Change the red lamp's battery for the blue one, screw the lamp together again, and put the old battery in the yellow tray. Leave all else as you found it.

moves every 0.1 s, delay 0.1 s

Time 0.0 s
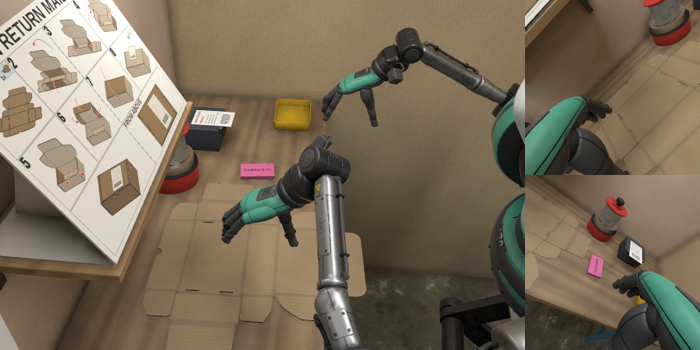C539 R553663504500600501404500528096t515488623i521606624m504606625r487607622l472604602e651654498 L499669409501600499596499473096t515512623i521394624m504394625r487393622l472396602e529645321

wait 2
Li501500500r500511501l500502501
Li502500500m501500500r500542494l502524507
Li502500500m502500500r502563467l506554496
Lr503549448l507560468
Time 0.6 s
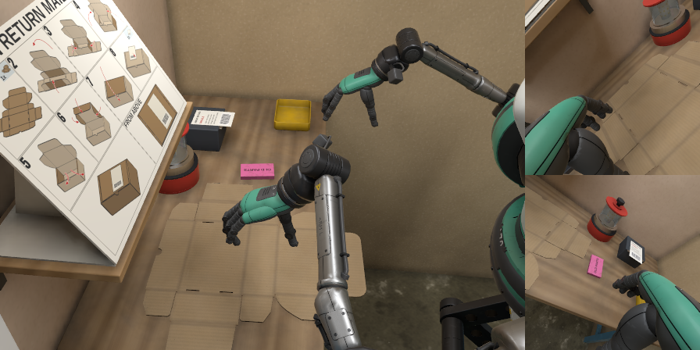C539 R553663504500600501404500528096t515488623i521606624m504606625r487607622l472604602e651654498 L499669409501600499596499473096t515512623i523395624m505394625r487425619l473413608e529645321

Lr502521458l504536455
Ll501510466
Ll500500487
Li500502501r500499495l501499494
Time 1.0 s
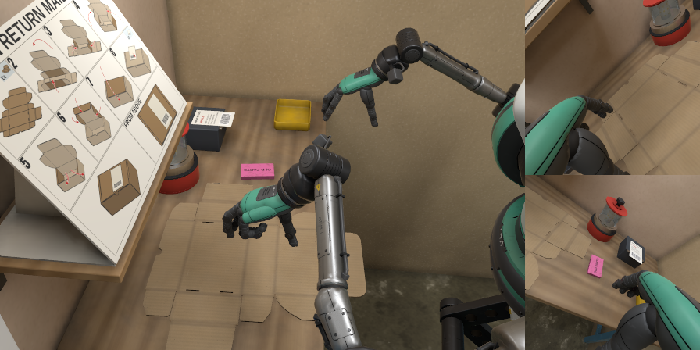C539 R553663504500600501404500527096t515488623i521606624m504606625r487607622l472604602e651654498 L499669409501600499596499473096t515512623i523394624m506394625r490461570l478462564e529645321

L500503493t500495501i500506501m500505500r500499496
L499507482500501500500
L498512469500502500500t500496501m500505500
L498516458500502500500t500494501i500502500
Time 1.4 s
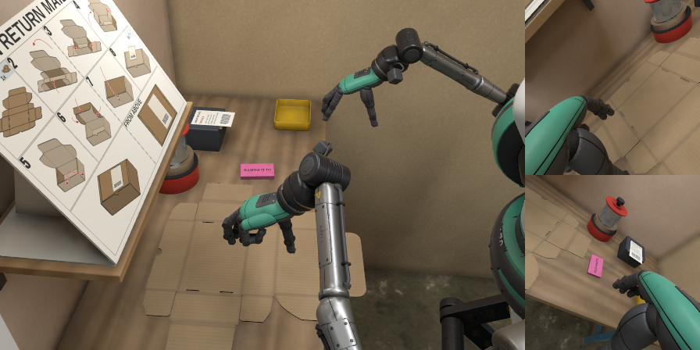C539 R553663504500600500404500528096t515488623i521606624m504606625r487607622l472604602e651654498 L499671405501600499596499472093t515508624i523401625m506398625r490460566l479461560e529646317

L498518452500502500500t500498500i501500500m500502500
L498518451500502500500
L498518451500503500500e524497449
L499518452500503500500
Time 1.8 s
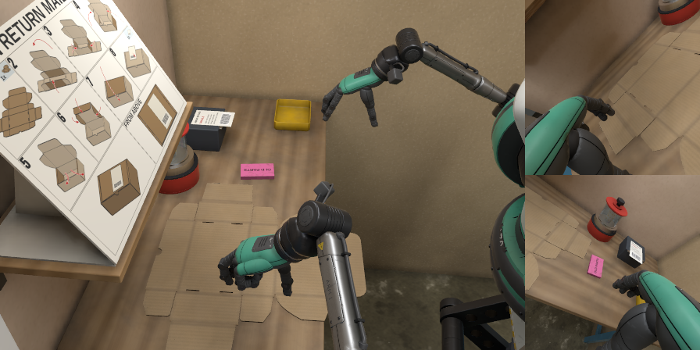C539 R553663504500600500404500527096t515488623i521606624m504606625r487607622l472604602e651654498 L498678386500600500595500469090t515505624i524401625m506400625r490460566l479461560e536649298

L498519452500502500500
L498520452500502500500
L498522455500502500500
L498523460500503500500
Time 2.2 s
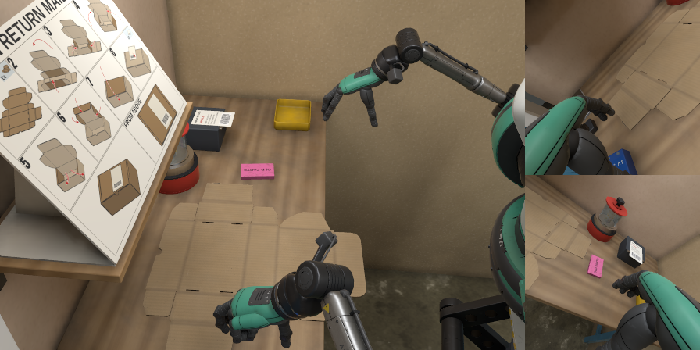C539 R553663504500600500404500528096t515488623i521606624m504606625r487607622l472604602e651654498 L496686366500600500594500466090t515505624i524401625m506401625r490460566l479461560e547647279

L498523472
L499522485500501500500
L500517495500501500500
hold
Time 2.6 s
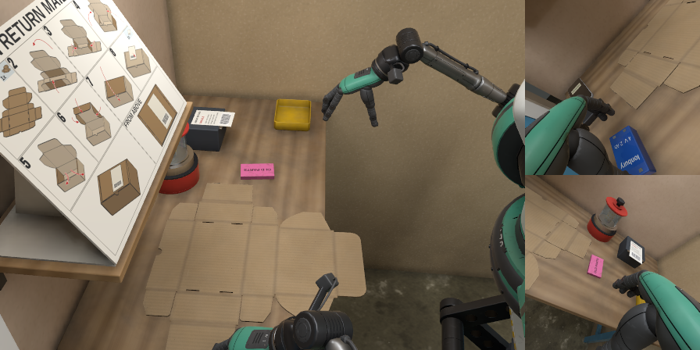C539 R553663504500600501404500528096t515488623i521606624m504606625r487607622l472604602e651654498 L496696356500600500593500463090t515505624i524401625m506401625r490460566l479461560e556644270

hold
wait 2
L501501500t500499500i500501500
L503508499t500494500i500505500m500505500
L506516497
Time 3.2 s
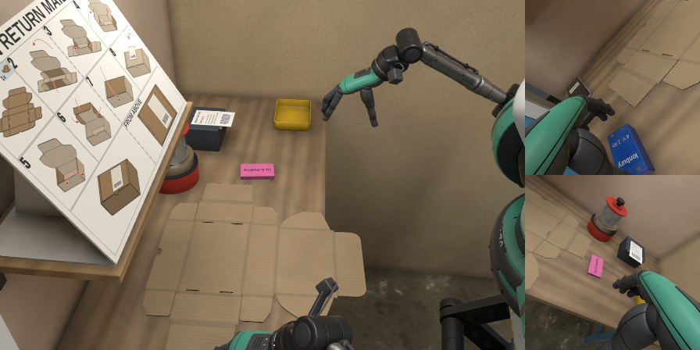C539 R553663504500600501404500528096t515488623i521606624m504606625r487607622l472604602e651654498 L496697356500600500593500463089t515505624i524401625m506401625r490460566l479461560e557644270

L506517497t500494500i500505500m500505500
L505512497500499500500t500494500i500505500m500505500
L503506499t500494500i500505500m500505500
Lt500494500i500505500m501505500
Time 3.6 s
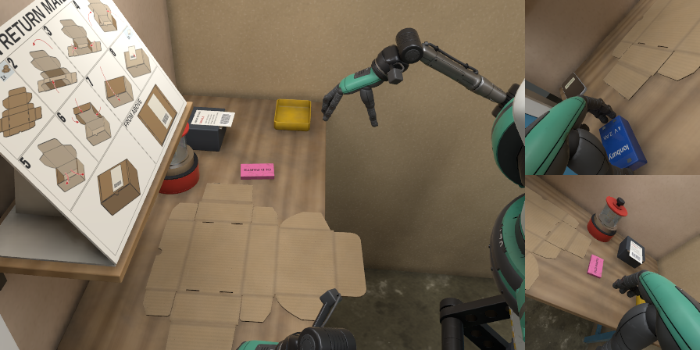C539 R553663504500600501404500528096t515488623i521606624m504606625r487607622l472604602e651654498 L498703355500600500593500463075t515497624i524408625m506407625r490460566l479461560e558645269

Lt500496500i500501500m500501500
Lt500490501i499503501m500503500r500500498l500500498
Lt501485500i499506501m500506500r500500497l500500497
Lt501484500i499508501m500507500r500500497
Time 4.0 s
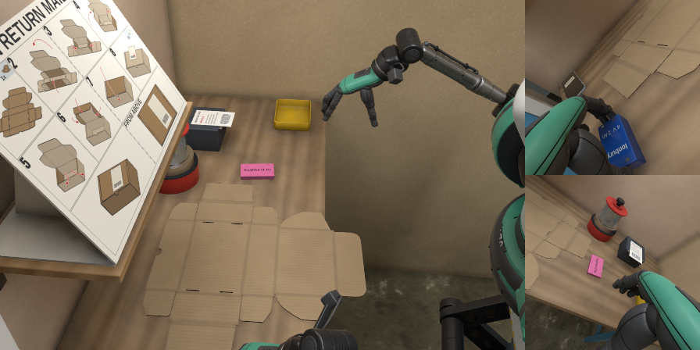C539 R553663504500600501404500528096t515488623i521606624m504606625r487607622l472604602e651654498 L498703355500600500593500464072t515496624i524409625m506409625r490460566l479461559e559645269

Li500508500r500500497l501499497
L499500500r500500497
L500496500r500500497l501499498
L500490500r500500497l500500498
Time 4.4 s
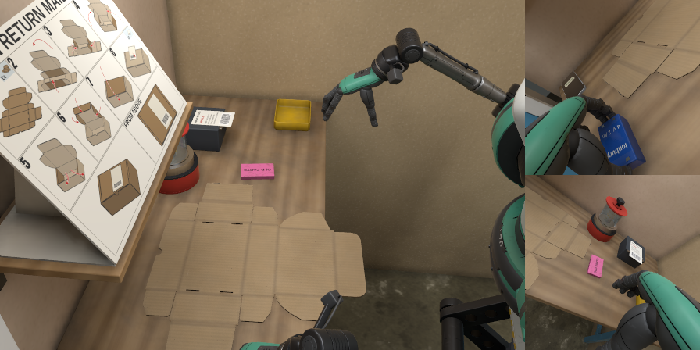C539 R553663504500600501404500528096t515488623i521606624m504606625r487607622l472604602e651654498 L498703355500600500593500464070t515495624i524409626m506409625r490460562l479460555e559645269

L500482500
L500478500r500499497l500500498
L500483500
L500492500
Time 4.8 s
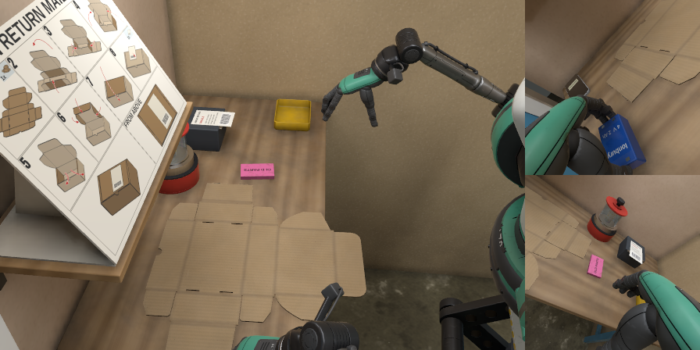C539 R553663504500600501404500528096t515488623i521606624m504606625r487607622l472604602e651654498 L498698355500600500593500464071t515495625i524409626m506409626r490460559l479460553e559643268

Lr500499499l500499499
hold
R501499500 L500498500
R501494500e498500498 L500493500500500501500r499499499l500499499e501496500
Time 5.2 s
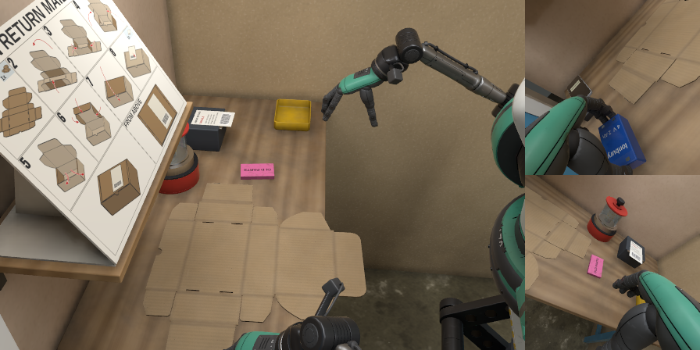C539 R553663504500600501404500528096t515488623i521606624m504606625r487607622l472604602e651654498 L498696355500600500593500463071t515495625i524409626m506409626r490459557l478459551e558643268

R501486499e496496497 L500485500e504493501
R501477499500500501500e496488497 L501476500e506488502
R502473500e497482498 L502473500e506487503
R501471500e496479499 L501471500e505486503
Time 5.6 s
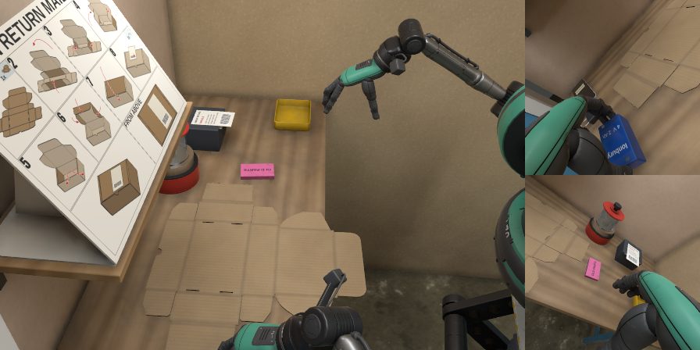C539 R553656503499600501404499527096t515488623i521606624m504606625r487607622l472604602e650652498 L498689355499600500593501463071t515495625i524409626m506409626r490458556l478458551e560640269

R500474500e497479499 L500473500e505486503
R499477500e499479499 L499476500e505485503
R499478500e499479498 L500478500e505486503
R500478500e499479498 L501478500e505486503
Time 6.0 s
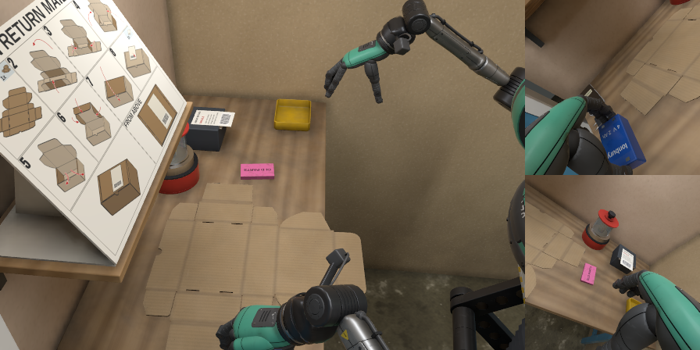C539 R553645504499600500404499528096t515488623i521606624m504606625r487607622l472604602e649643497 L498678355500600500593501463071t515495625i524409626m506409626r490458556l478458551e562634270

R500480500e499481498 L500479500e505488504
R500485500e499485496 L500484500e505490504
Re499493495 L500492500e505497504
R500499500500500499500 Le503502503
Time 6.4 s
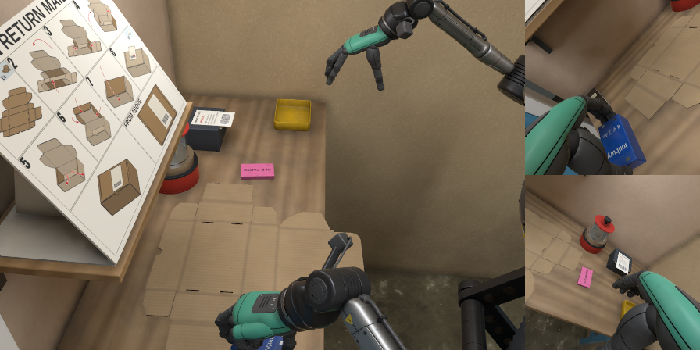C539 R553638504499600500404499528096t515488623i521606624m504606625r487607622l472604602e648635496 L498671355500600500593501463071t515495625i524409626m506409626r490458556l478458551e564629271

hold
L500499500
L500497500500500500500t502485499r500499500
hold
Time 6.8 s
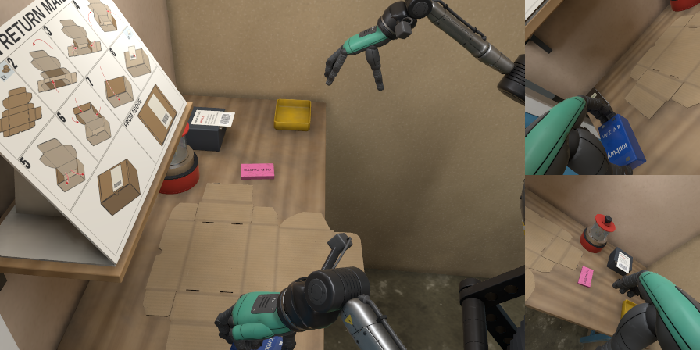C539 R553638504500600500404500528096t515488623i521606624m504606625r487607622l472604602e648634496 L498671355500600500593500463071t515495625i524409626m506409626r490458556l478458551e565630272

R499500499
R495504497499499501500e494506497
R487510493498497500500e487512495 L500499500
R478516487497495500500e478516493
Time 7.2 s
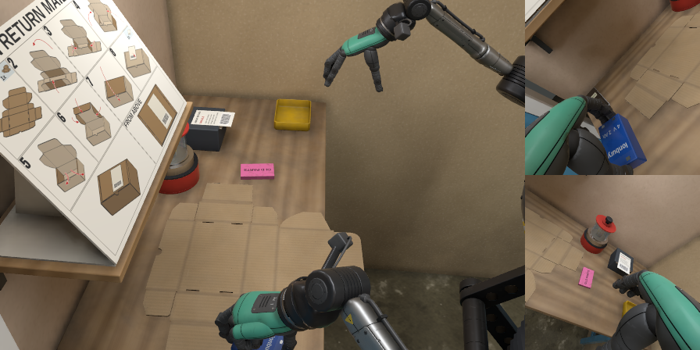C539 R551640503500600499404500527096t515488623i521606624m504606625r487607622l472604602e647635496 L498671355500600500593500463070t516494624i524409625m506409626r490457556l478458551e565630272

R469519479498493500500e471518492
R463520470498490500500e465518489
R459516463500488501500e461515488
R459511460501488501500e461511488
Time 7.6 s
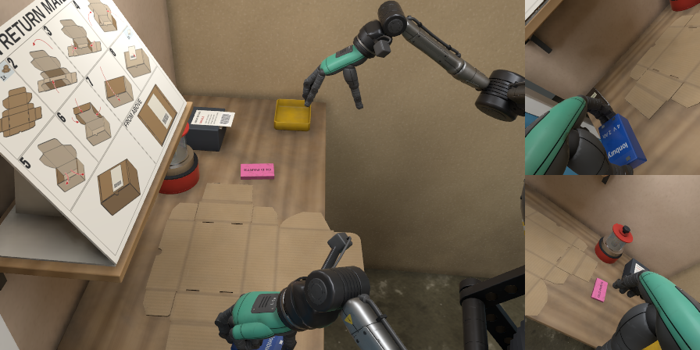C539 R538648493501600496401502515096t515488623i521606624m504606625r487607622l472604602e636642493 L498671355500600500593500463070t516494624i524409625m506409626r490457556l478458551e565630272

R464507460502489501500e464507489
R472503467502490501500 Lt500485500
R482501477502493502500
R492500489
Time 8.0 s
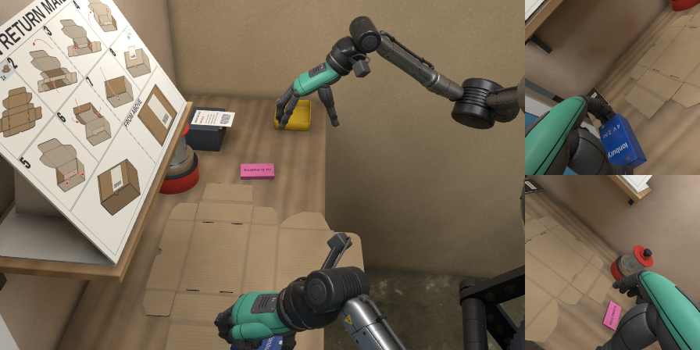C539 R524651479501600499400501500096t515488623i521606624m504606625r487607622l472604602e621645488 L498671355500600500593500463070t516494624i524409625m506409626r490457556l478458551e565630272

hold
R501499501500500500500
hold
R500499500
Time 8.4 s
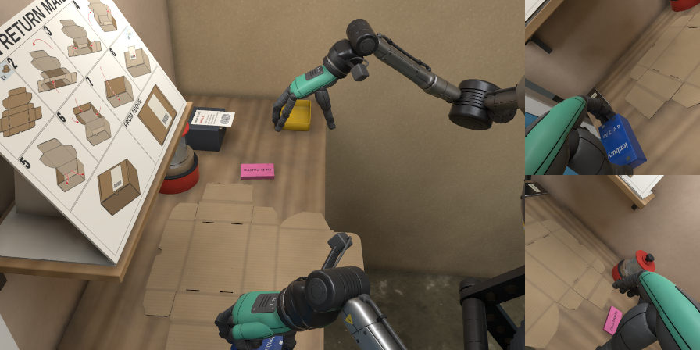C539 R523651478500600500400500499096t515488623i521606624m504606625r487607622l472604602e619645488 L498671355500600500593500463070t516494625i524409625m506409626r490457556l478458551e565630272

B502497500
B507489501
B514478503
B520468504
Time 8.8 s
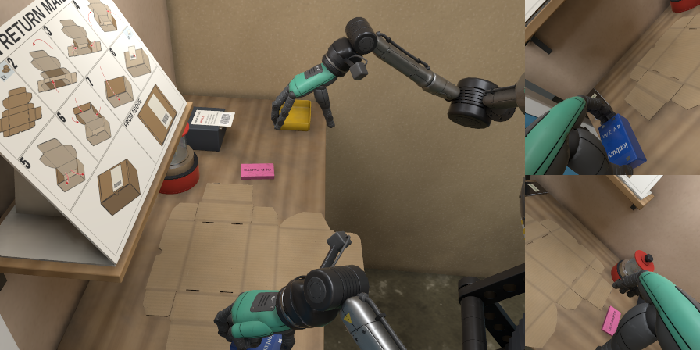C539 R522650479500600501400500498096t515488623i521606624m504606625r487607622l472604602e618645489 L498671356500600501593501464070t516494625i524409625m506409626r490457556l478458551e564630274

B526459505
B530452505
B534446506
Lt499485499 B536444507
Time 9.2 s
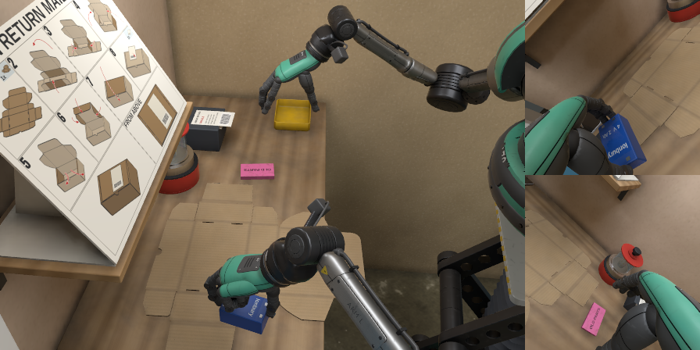C539 R514650499500600500400500497096t515488623i521606624m504606625r487607622l472604602e611645507 L492671375500600500594500465070t516494625i524409625m506409626r490457556l478458551e560630291

B537442507
B536443507
B534445506
B531451506
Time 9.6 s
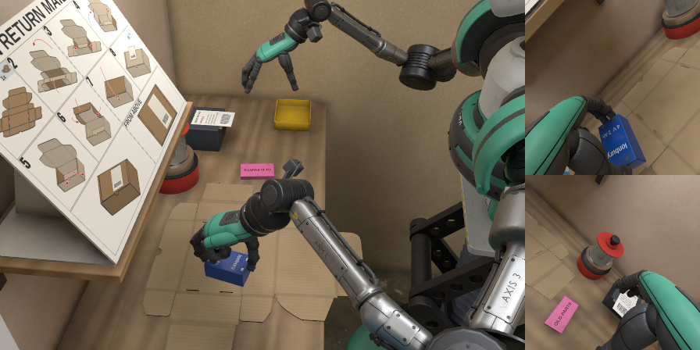C539 R504651524500600500400500495096t515488623i521606624m504606625r487607622l472604602e601645534 L484671400500600500594500467070t515494624i524409625m506409626r490457556l478458551e554630316

B527457505
B522465504
B516475503
B510486502
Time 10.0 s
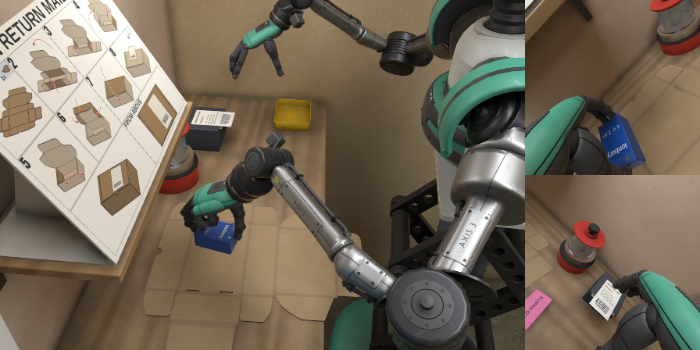C539 R496651541500600500400500494096t515488623i521606624m504606625r487607622l472604602e592645554 L477671417500600500595500468070t515494624i524409625m506409626r490457556l478458551e549630336

Lt501486500
hold
hold
hold
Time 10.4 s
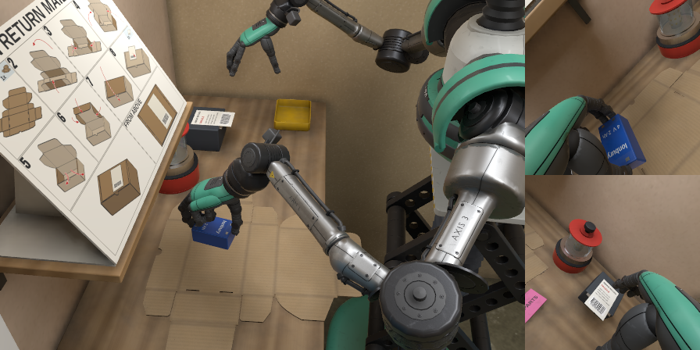C539 R495650543500600500400500493096t515488623i521606624m504606625r487607622l472604602e590645558 L477671419500600500595500468071t515495624i524409625m506409626r490457556l478458551e547630340

hold
hold
hold
hold
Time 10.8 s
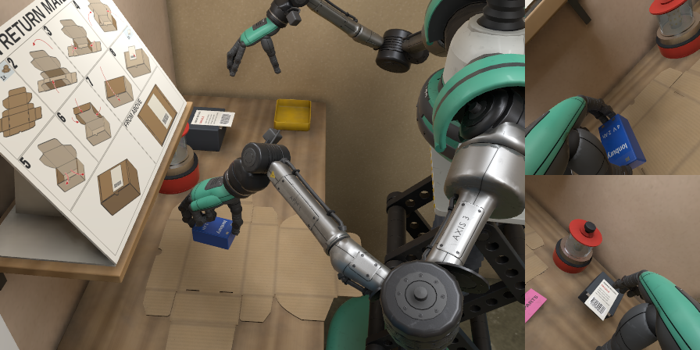C539 R495651543500600500400500493096t515488623i521606624m504606625r487607622l472604602e590645558 L477671419500600500595500468071t515495624i524409625m506409626r490457556l478458551e548630340

hold
Lt502485499m499507499
Ri501500500m501500500r500484501l500495502
Ri502500500r500456492l502471507
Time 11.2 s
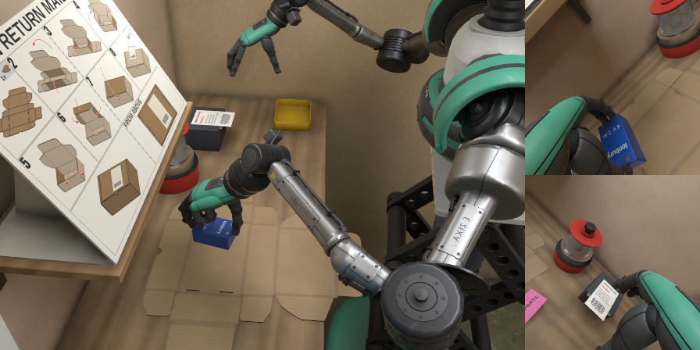C539 R495650543500600500400500493096t515488623i521606624m504606625r487606622l472604602e590645558 L477671419500600500595500468070t516494624i524409625m506409625r490457556l478458551e548630340

Ri502500500m502500500r502439465l506443491
Rr503455448l507443463
Rl504470455
Rl500494469
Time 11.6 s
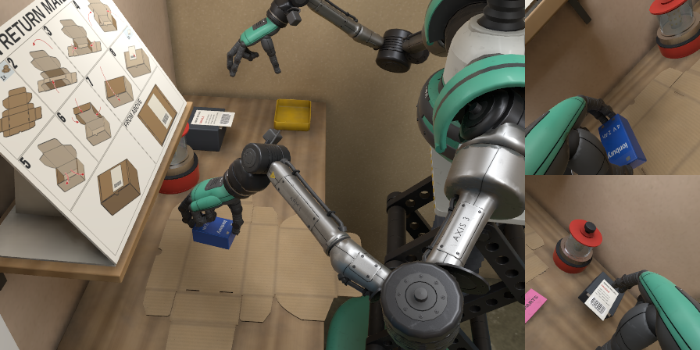C539 R495650543500600500400500493096t515488623i523606624m506606625r490540578l479539581e590645558 L477671419500600500595500468070t516495624i524409625m505409625r490457556l478458551e547630340

Rl500500491
Rr500500496l501500496 L501499501
L505502509t499485500
Rr500500498 L512506521500501500500
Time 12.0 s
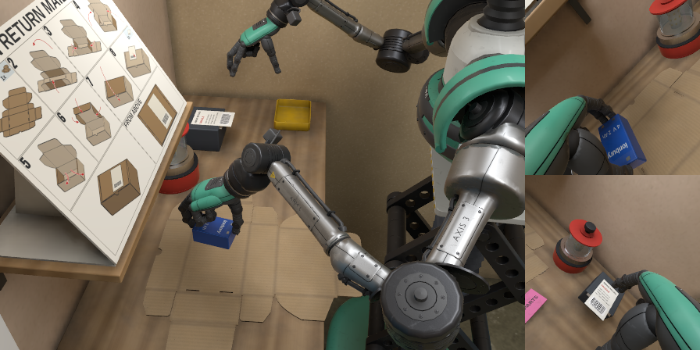C539 R495650543500600500400500493096t515488623i523606624m506606625r490540568l479538561e590645558 L477671419500600500595500468070t516494624i524409625m505409625r490457556l478458551e547630340

Rr500500499 L520511536500502500500
L525514547
L529516554500502500500
L531517556500502501500
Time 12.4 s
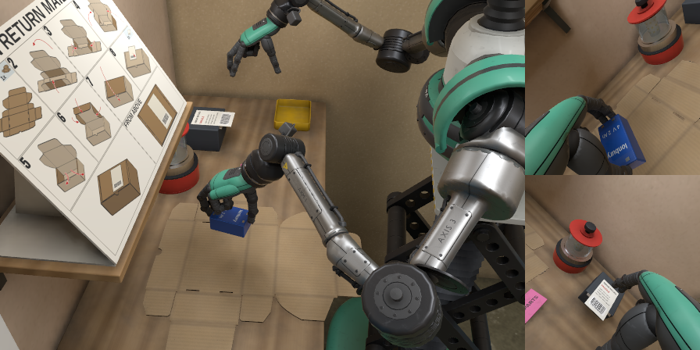C539 R495650543500600500400500493096t515488623i523606624m506606625r490540566l479539560e590645558 L486676434500600500594500467070t515495625i524409625m505409625r490457556l478458551e545637347

L532517557500502501500
L532517557500502500500e491526544
L531517557500502500500e492522546
L531517557500502500500e496521548
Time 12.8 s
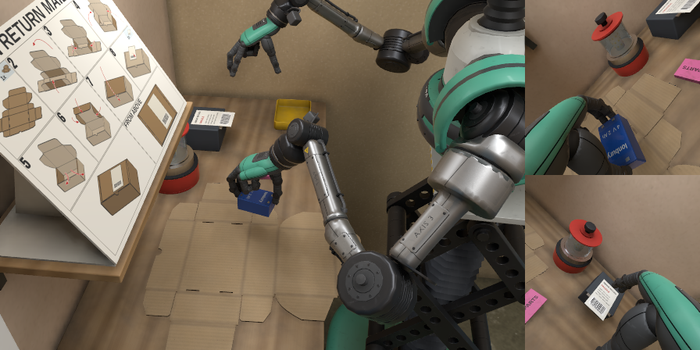C539 R495650543500600500400500493096t515488623i523606624m506606625r490540566l479539560e590645558 L499684458499600500593501464070t515495625i524409625m505409625r490457556l478458551e541650363

L531518556500502500500e500519548
L530519553500502501500e502516547
L526519547500502501500
L522518540500502500500
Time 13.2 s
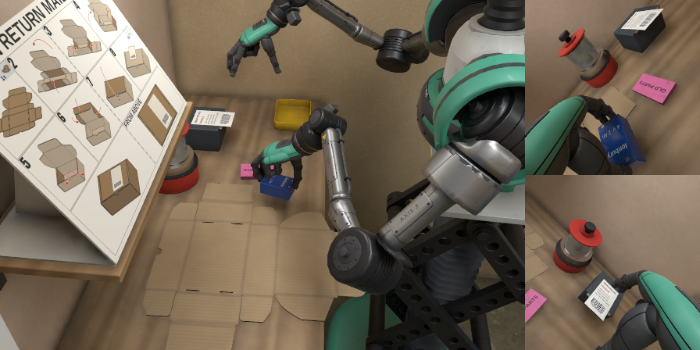C539 R495651543500600500400500493096t515488623i523606624m506606625r490540566l479539560e590645558 L512692480498600499592502461070t515495625i524409625m505409625r490457556l478458551e541657383

L516517530500502500500
L512518520
L506517510501501500500
L502515503
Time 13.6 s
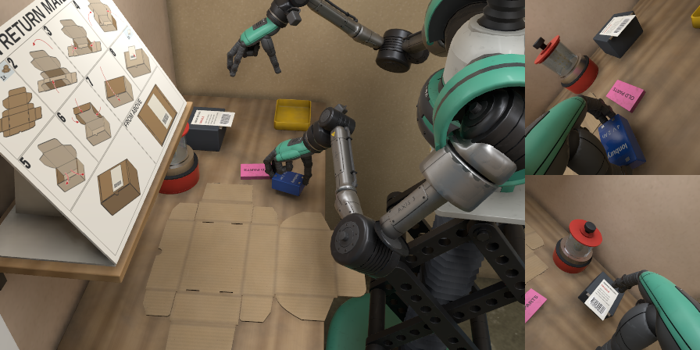C539 R495650543500600500400500493096t515488623i523606624m506606625r490540566l479539560e590645558 L518700491498600499591501459070t515495625i524409625m505409625r490457556l478458551e544661395

L500509500
L500504499
Lt502485499
hold
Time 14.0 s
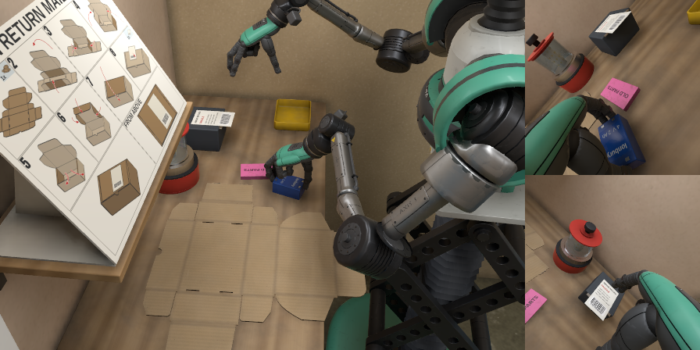C539 R495650543500600500400500493096t515488623i523606624m506606625r490540566l479539560e590645558 L518703492498600500591502459070t515494625i524409625m505409625r490457556l478458551e545662395

Lt502488500i500507501m500506500
Lt500495500i500503500m500503500
Lt499500500i500501500m500499500
Lt499501500i500499500
L501499500t499502500i500498500m500498500
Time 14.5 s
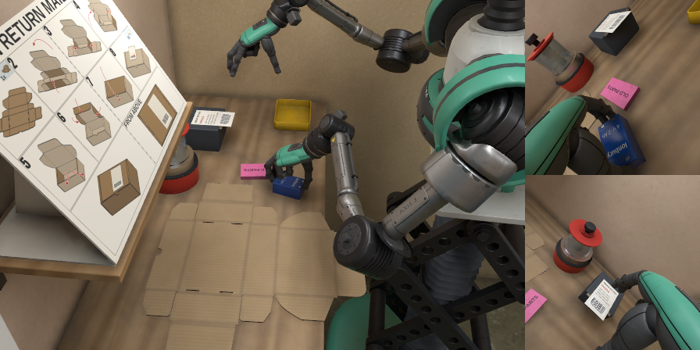C539 R495650543500600500400500493096t515488623i523606624m506606625r490540566l479539560e590645558 L518703491498600500591501459072t515495624i524408625m506408625r490457556l478458551e545662395

Lt500502500i500498500m500498500
L500497500t500505500i500496500m500496500
L500492500t500509500i500494500m500494500r500502504l500501501
L500484500r500501504l501502505
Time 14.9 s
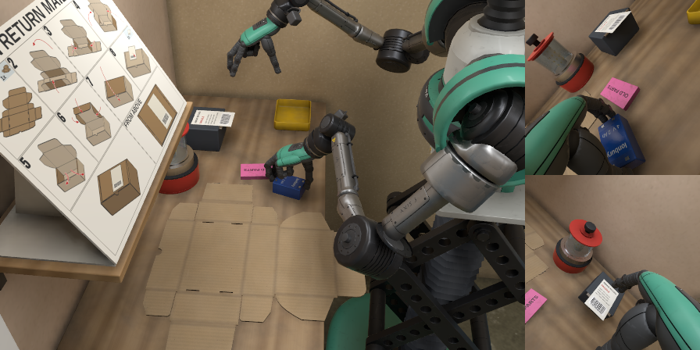C539 R495650543500600500400500493096t515488623i523606624m506606625r490540566l479539560e590645558 L518702491498600500591502459078t515498624i524405625m506405625r490457556l478458551e545662395

L500477500m501498500r500502507l500502504e492494502
L500472500l501501506
L499479500r500501505
L500491500r500500502l501501504
